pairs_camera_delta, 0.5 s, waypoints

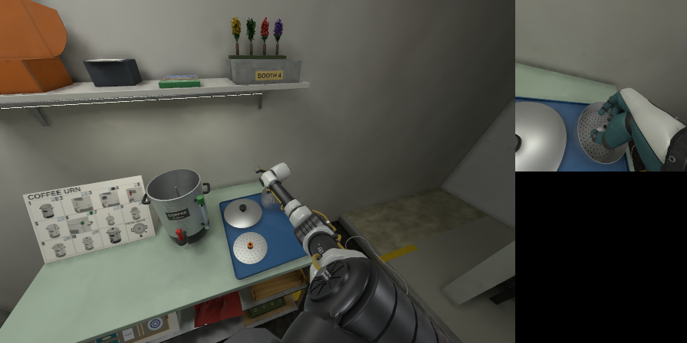R 59 95 948, -19 79 58, 10 -57 81, 19, tips 15 23 124, 15 70 126, 6 43 74, -10 40 66, -21 39 59. Base. Head -46 35. Camera 747, 1 -82 -58

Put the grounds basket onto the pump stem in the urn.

position x=+40 y=+16 z=+31 rotation rx=+0.5 ry=+0.6 rz=+2.0 grip=-1 thumb thumb_x=+0 thumb_y=+0 thumb_z=+0 index index_x=+0 index_y=+0 index_z=+0 middle middle_x=+0 middle_y=+0 middle_z=+0 ring ring_x=+0 ring_y=+0 ring_z=+0 little little_x=+0 little_y=+0 little_z=-1 | base forward=+0 left=+0 turn_left=+0.0 | head pan=+0.1 tilt=+0.0
